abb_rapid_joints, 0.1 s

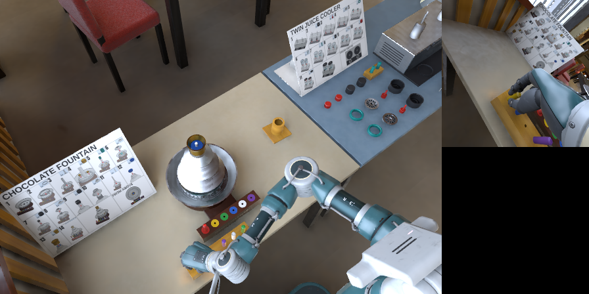R joints 77 -3 -101 101 30 -75 85, 426 259 81, 12 7 -99, 86 49 14, 8, tips 15 33 125, 24 52 126, 6 60 125, -10 41 66, -22 39 60. Torso joints 605. Base. Camera 161 302 1222, 43 -28 -86, -59 -81 -3
MoveAbsJ [76.9,-2.9,-100.7,101.2,29.9,-75.4,85.5], vmax, fine, tool0;
g_MoveTo 7.7;
Set_thumb [15.3,33.4,124.6];
Set_index [23.9,52.4,125.6];
Set_middle [5.9,59.8,125.3];
Set_ring [-9.9,40.6,65.8];
Set_little [-21.7,38.9,59.6];
Set_torso [604.5];
Set_base [0.0,0.0,0.0];

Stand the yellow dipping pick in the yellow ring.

g_MoveTo 0.0;
Set_thumb [16.3,47.2,121.0];
Set_index [22.8,49.5,123.5];
Set_middle [6.0,53.2,123.4];
Set_ring [-9.9,40.6,63.3];
Set_little [-20.7,38.9,57.6];
Set_base [0.2,-0.1,0.0];
